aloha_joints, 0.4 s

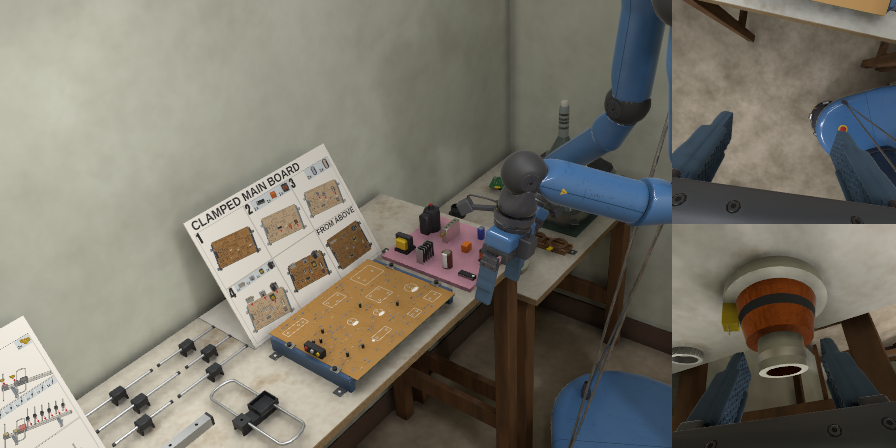R joints 44 -2 50 51 -57 -119, 357 -279 73, 49 44 -75, -68 74 -1, 68. L joints 17 -14 129 0 -103 135, 363 303 366, 19 6 -98, -46 -88 -14, 94. Torso joints 802. Base. Camera 321 1402 1174, 25 -82 -51, -97 -21 -12
[0.302, -0.247, 2.251, 0.005, -1.802, 2.353, 1.00, 0.766, -0.040, 0.876, 0.891, -1.002, -2.078, 0.72, 0.802, 0.000, 0.000, 0.000]

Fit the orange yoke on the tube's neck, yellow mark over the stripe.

[0.302, -0.247, 2.251, 0.005, -1.802, 2.353, 1.00, 0.769, -0.032, 0.862, 0.896, -1.007, -2.083, 0.36, 0.802, 0.000, 0.000, 0.000]
